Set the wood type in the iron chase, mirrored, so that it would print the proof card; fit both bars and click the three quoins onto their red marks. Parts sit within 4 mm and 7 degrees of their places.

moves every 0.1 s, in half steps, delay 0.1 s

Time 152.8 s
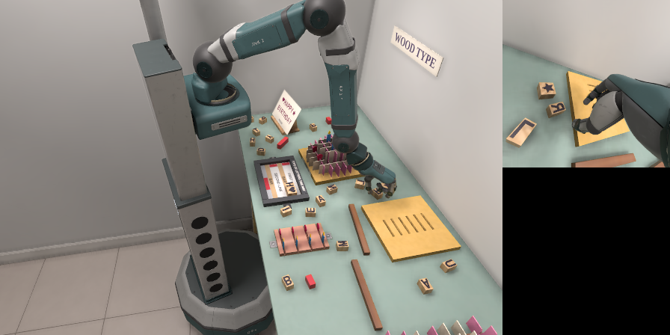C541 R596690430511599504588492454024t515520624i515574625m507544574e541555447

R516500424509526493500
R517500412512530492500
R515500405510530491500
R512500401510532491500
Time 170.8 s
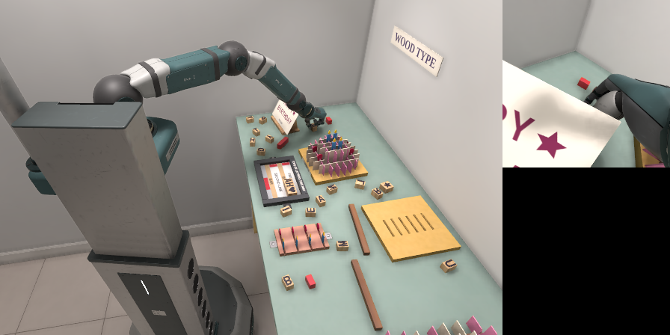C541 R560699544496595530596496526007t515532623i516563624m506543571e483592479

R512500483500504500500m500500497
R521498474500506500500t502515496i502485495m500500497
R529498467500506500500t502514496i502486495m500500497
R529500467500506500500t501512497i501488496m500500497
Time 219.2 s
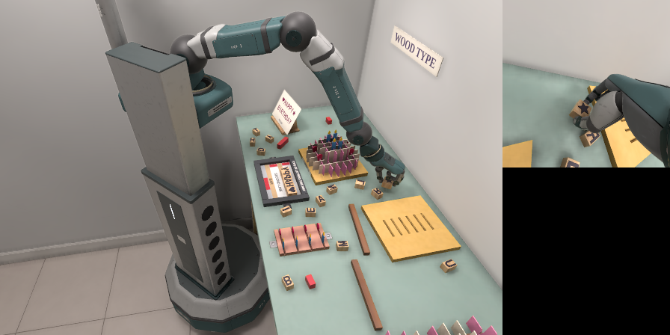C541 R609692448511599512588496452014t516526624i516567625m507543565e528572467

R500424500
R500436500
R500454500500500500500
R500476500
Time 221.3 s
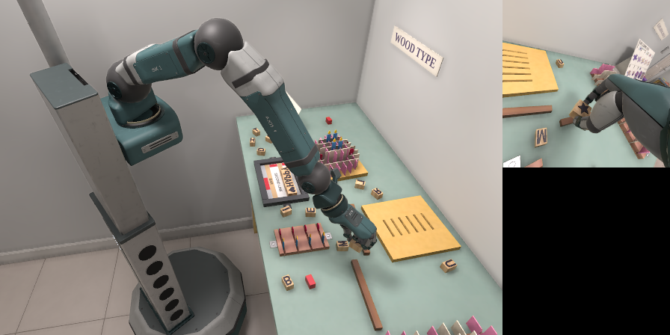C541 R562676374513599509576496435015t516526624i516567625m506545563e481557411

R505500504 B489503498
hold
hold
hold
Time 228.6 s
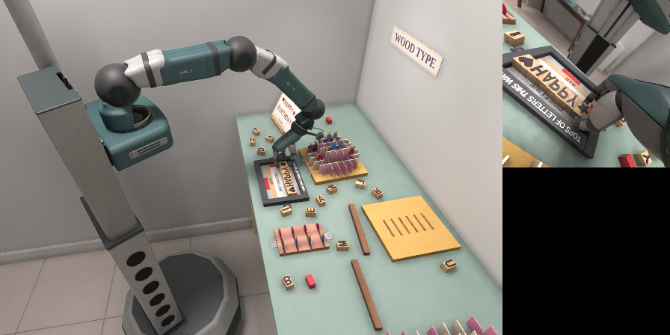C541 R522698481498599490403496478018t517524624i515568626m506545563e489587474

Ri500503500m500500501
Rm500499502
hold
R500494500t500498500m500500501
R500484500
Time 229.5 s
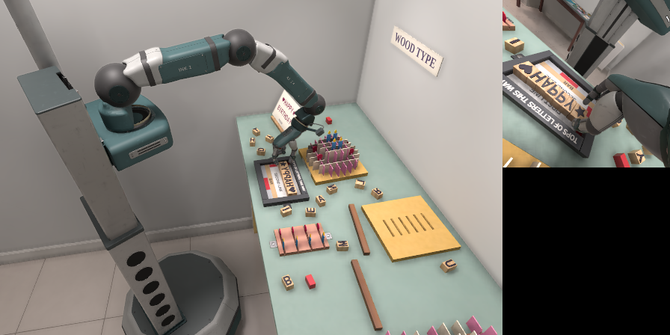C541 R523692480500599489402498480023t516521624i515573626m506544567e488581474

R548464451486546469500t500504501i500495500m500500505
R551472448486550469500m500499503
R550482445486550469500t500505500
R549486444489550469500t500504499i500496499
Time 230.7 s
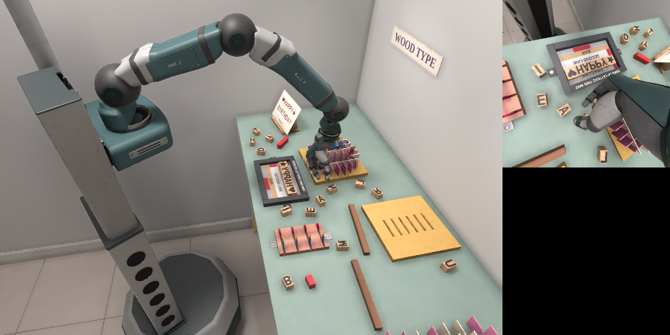C541 R551681444524583450446554565014t515526624i515567626m507543574e490566449

R533498425500554474500
R533500422501554473500
R530500419501554473500
R525500418504554472500
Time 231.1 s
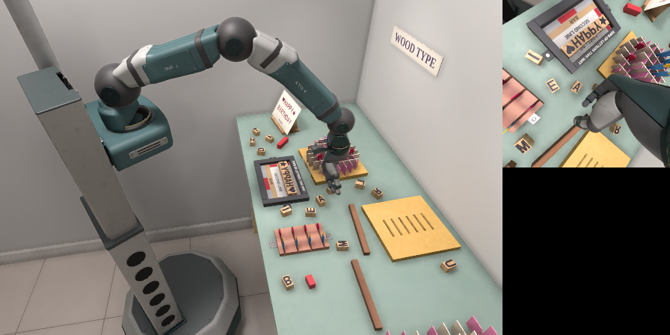C541 R560681426516578440493561579014t515527624i515567626m507543574e489565440

R525500416504554472500
R524500414505554471500
R520502412507554472500
R517502409507552472500
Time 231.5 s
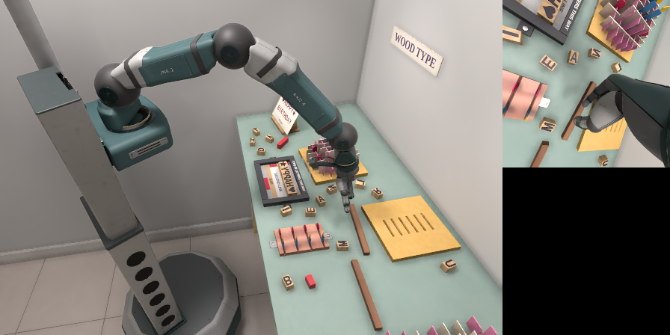C541 R565681408506578438537556574014t515527624i515567626m507543574e488566431

R514502407508552471500
R510504406509552469500
R507504404509552469500
R503506401510550467500
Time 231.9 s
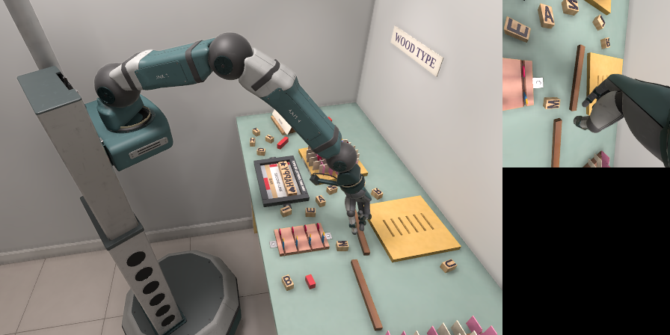C541 R568682388499581442574540554014t515527624i515567626m507543574e487568421

R499508400510548467500
R496510398510548465500
R494514404510546467500
R490520411509540469500
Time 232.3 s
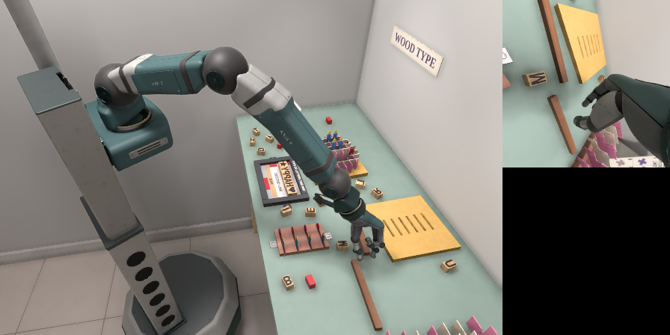C541 R568684368499586449596516524014t515527624i515567626m507543574e484572411

R490524431507530475500
R493524457505518484500
R496518479502508491500
hold
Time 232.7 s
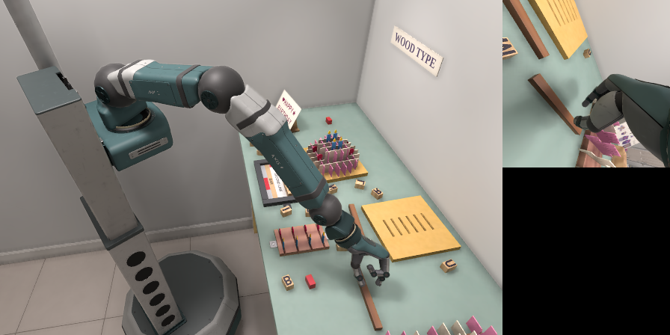C541 R567689353503589454600498502014t515527624i515567626m507543574e482579404

R498502499
R498500499500500500500
hold
R500504503
R501510506
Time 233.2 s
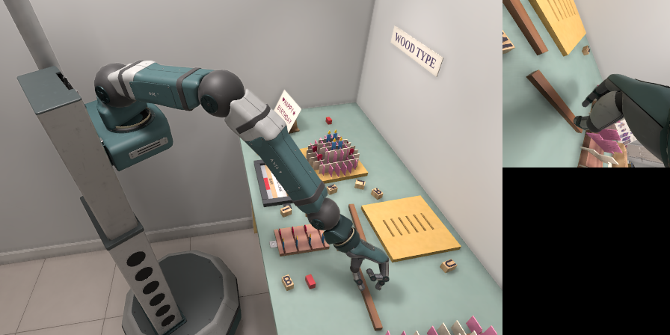C541 R566690352504589454600496500014t515527624i515567626m507543574e482580403

R499520507
R499532507
R499538504
R499536502
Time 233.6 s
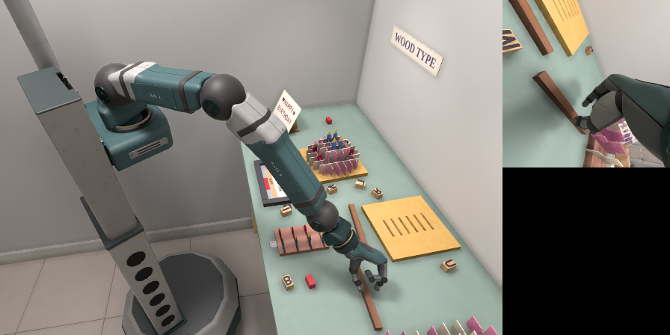C541 R566694353504589455600496501014t515527624i515567626m507543574e482583404

R499528502t500511500i500494500
R499520502
R500510503t500504500i501493500
R500504500i500497499
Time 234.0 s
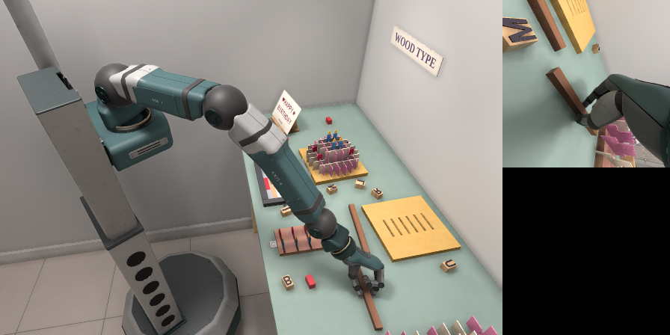C541 R566700353504589455600496501005t515534624i515563626m507543574e483589403

R500502500t501506498i501491497m500500499
Rt502514496i502485495m500500497
R500496503499498502500t503519493i503482493
R503484510t503517494i503485495m500500497
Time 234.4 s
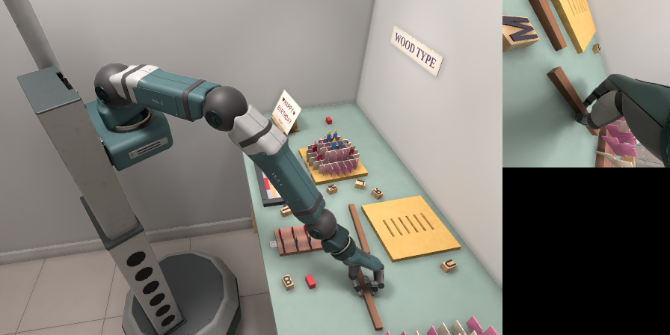C541 R566701353504589455600496501004t515533624i515561625m507543573e483589403

R507466523500498500500m500500497
R512450540503496500500m500500497
R512446547503494500500i502484494m500500497
R506454541t502516494i502483493m500500497
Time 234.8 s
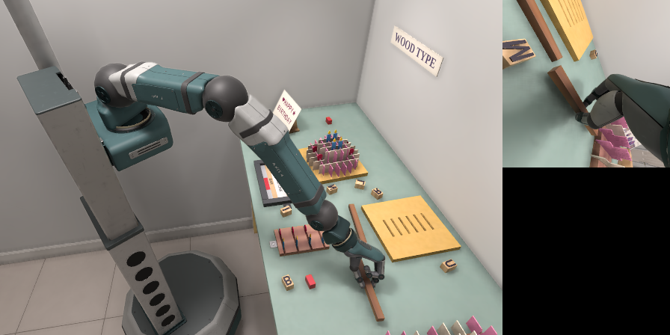C541 R567694358505589455600496503003t515535624i517561626m507544569e483582406

R500468526503498500500t502517494m500500497
Rm500500497
R500496503
Ri502483494m500501497
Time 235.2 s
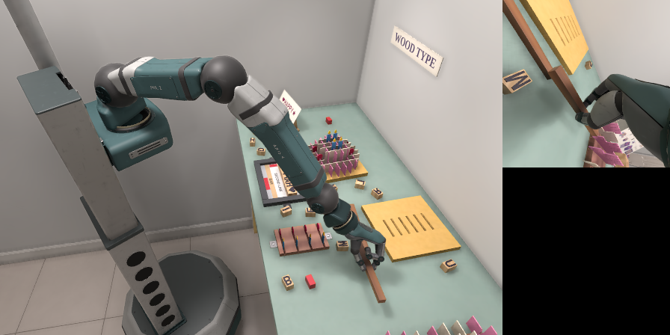C541 R568687364506590456600496505003t515534624i516561625m507544566e483574409

hold
R499492504
R497482510
R495470532503500500500
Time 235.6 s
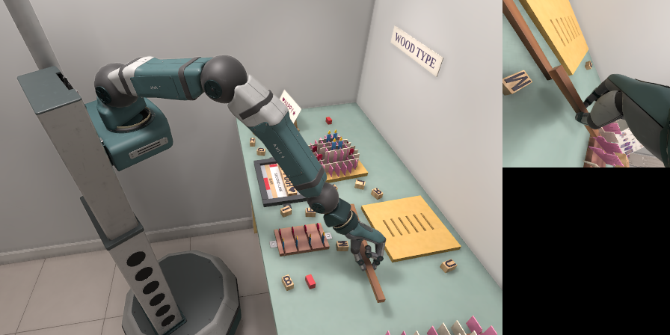C541 R568687365506590456600496505003t515534624i515561625m507545563e483574409

R492462562507498498500
R486464586508498499500
R481472599510496500500
R477480604511496499500
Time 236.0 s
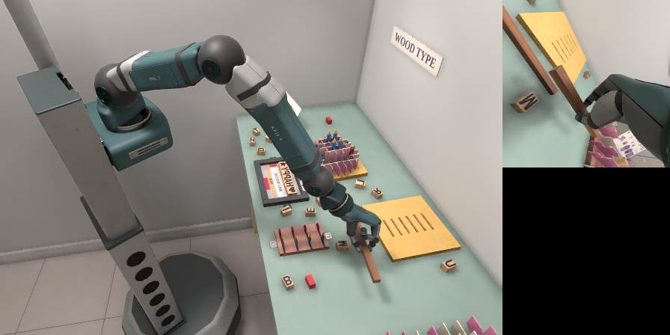C541 R566680376507591460600495506003t515534624i515561625m507545563e483564414

R473486603511498499500
R467490604513498500500
R466492603512496501500
R463494600512496501500
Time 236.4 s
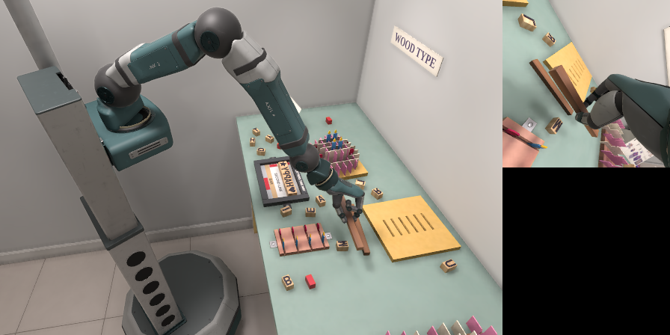C541 R560677398509594468599493508003t515534624i515561625m507545563e481554423

R457496601513496500500
R453498600513498503500
R449500598513498503500
R445500594513496503500
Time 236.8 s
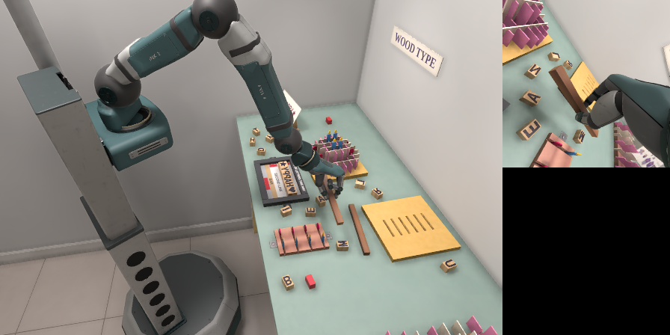C541 R551676420509597477599493510003t515534624i515561625m507545563e480547432

R439502592513496503500
R437502588513498503500
R434502585513498503500
R429504582512498504500
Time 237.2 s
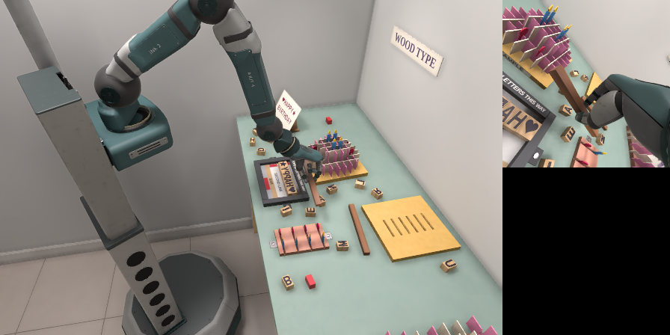C541 R539676439509599486599493512003t515534624i515561625m507545563e478542441

R424506578512496504500
R423510572512498504500
R423516567514498505500
R434520552511498506500
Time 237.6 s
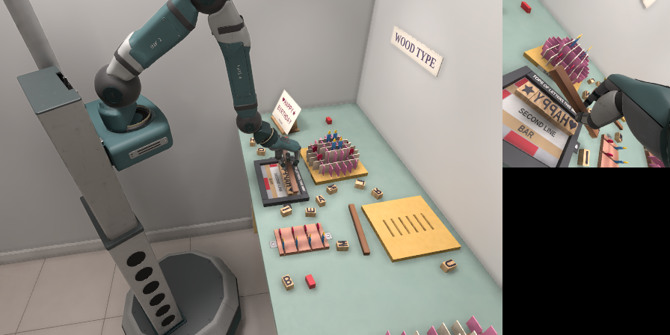C541 R525677454507600494599494513003t515534624i515561625m507545563e476540450

R456522534
R476518517504500501500
hold
hold
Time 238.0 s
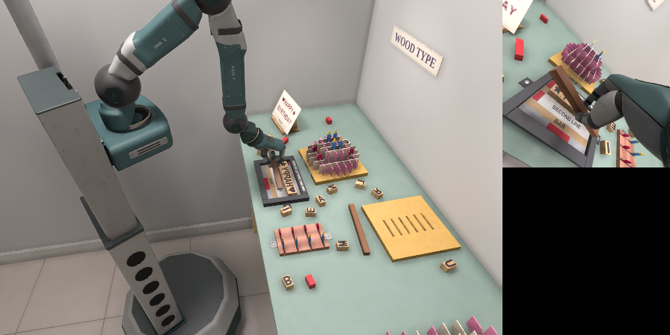C541 R512682463504600500599496514003t515534624i515561625m507545563e477542455

hold
R499508502500502503500
R496520502504504505500
R496534502
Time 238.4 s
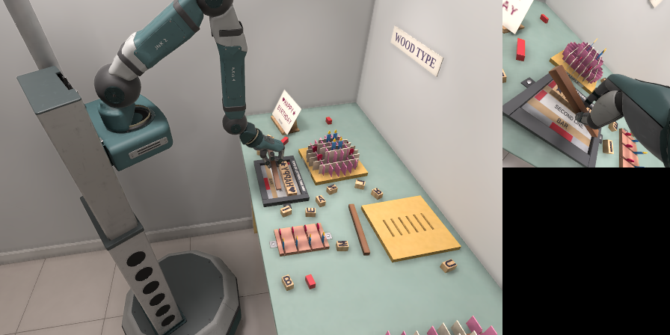C541 R512683464503600501599496513003t515534624i515561625m507545563e478543455

R499542502502502501500
R500546500
R501546498
R498540499
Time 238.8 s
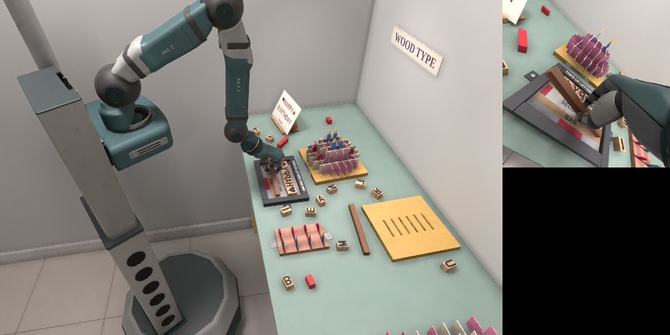C541 R511692464502600502599498511003t515534624i515561625m507545563e482551456

R500530500
R500520500
R500512500
R500506500
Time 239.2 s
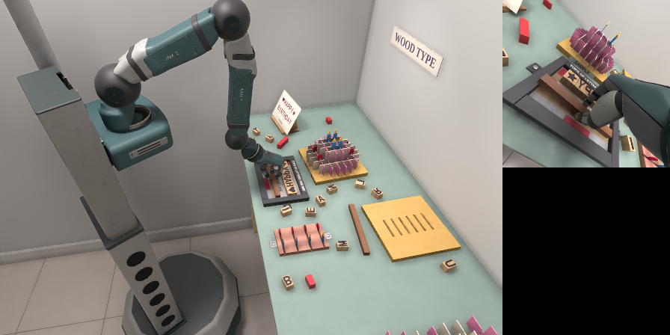C541 R511698464502600502599498511003t515534624i515560625m507545563e486558456

R500508500
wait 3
Rt501509497i501492497
Rt500499500i500499500
Rt500498500i500502500
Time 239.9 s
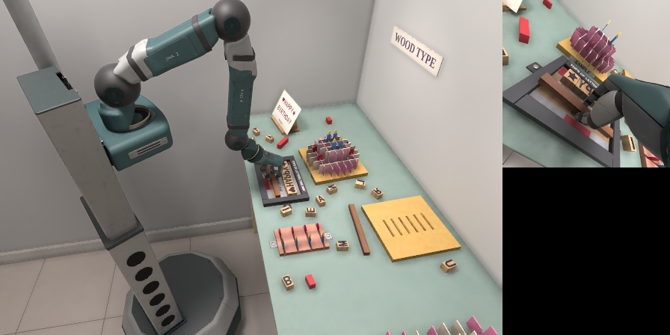C541 R511699464502600502599498511004t515534624i516561625m507545563e486559456

Rt500497500i500503500
Ri500503500
hold
R500492500t500498500m500499504
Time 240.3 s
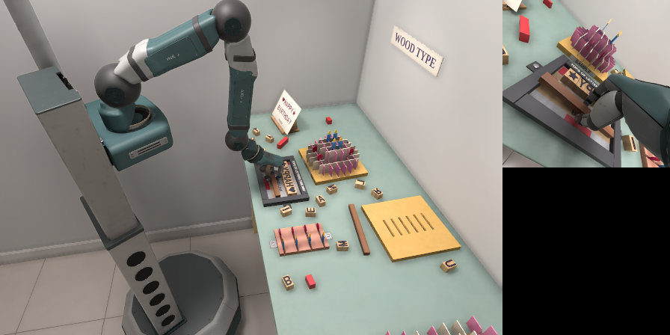C541 R511699464502600502599498511009t515531624i515564625m507545563e486559456

R498480499m500499506
R490476497499500507500m500499504
R478478496496498515500m500498504
R469486494494496521500m500499504
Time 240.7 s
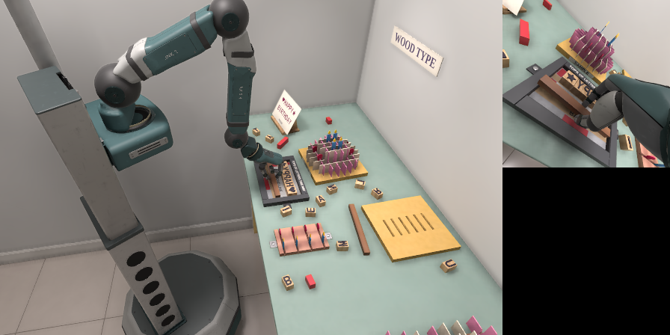C541 R510696463500600502599500511010t515529624i515565625m507543568e485555456

R468496493494496524500
R474506495495498519500
R485516496499498512500m499501502
R496518499
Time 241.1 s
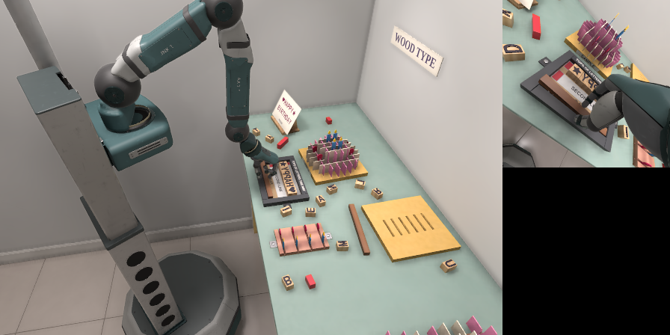C541 R504695462486599498598514513010t515529624i515566626m507542571e482550455

R507512501500500503500
R514504501i500496499
R520500500500500500500i500495499
R523500503i500498499
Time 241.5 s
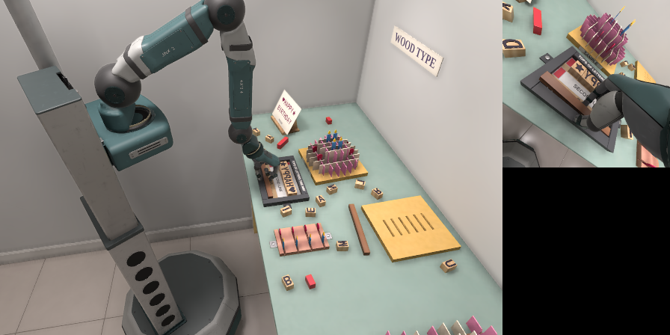C541 R505697462483598497598517513011t515529624i515566626m506543573e483552455

R525500504i500499500m500501501
R525500504i500501500
R523500503m500500501
R520500503
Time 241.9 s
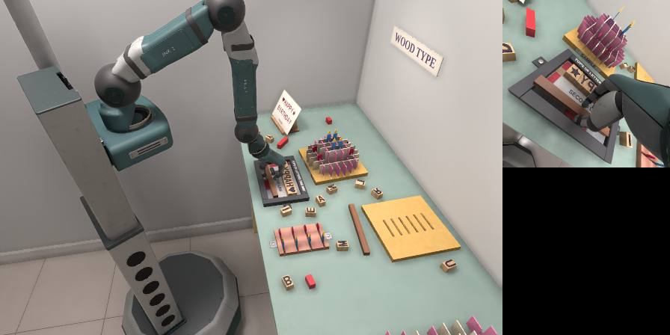C541 R510697463483599497598517513011t515529624i515565625m506544573e483552455

R514500501
R509500502
R504500501
hold
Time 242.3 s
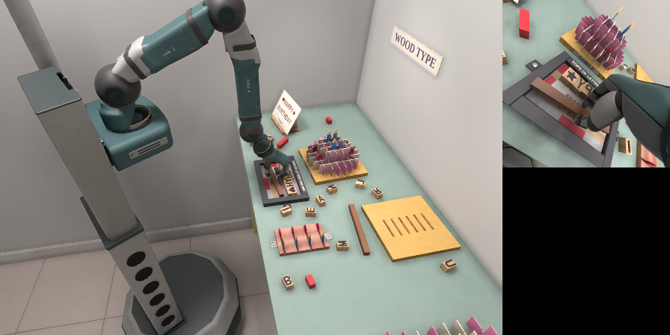C541 R513697463483599497598517513011t515529624i515565625m506543574e484553455

hold
hold
R496500502501496493500
R494500505499492484500
